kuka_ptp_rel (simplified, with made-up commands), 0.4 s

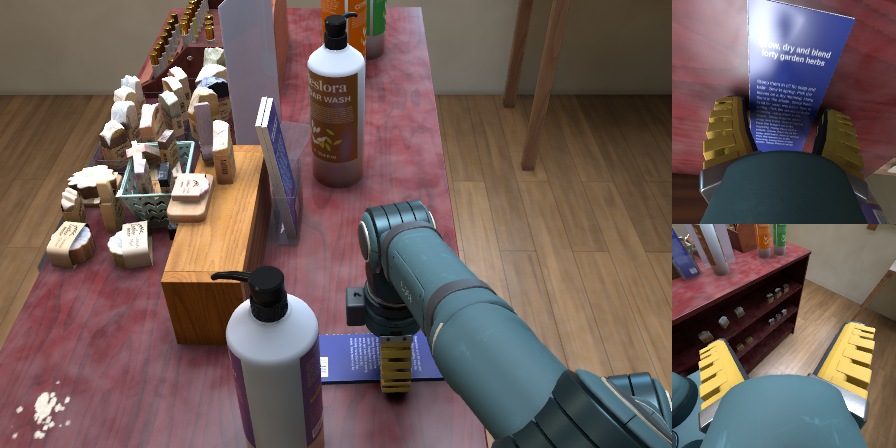R joints -33 -26 -14 130 34 28 104, 385 -93 244, 59 73 -35, 81 -56 19, 87. L joints 6 -42 -37 137 -42 71 79, 118 444 13, -1 0 -100, -97 -25 1, 70. Torso joints 176. Camera -420 376 700, 73 18 -66, 23 -97 -2

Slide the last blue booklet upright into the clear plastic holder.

R: PTP_REL {A1 -0.03, A2 0.07, A3 0.01, A4 -0.01, A5 0.02, A6 -0.05, A7 0.00}
L: PTP_REL {A1 -0.67, A2 0.07, A3 -0.99, A4 0.47, A5 -0.72, A6 -0.73, A7 0.49}
L: GRIP(69.6)
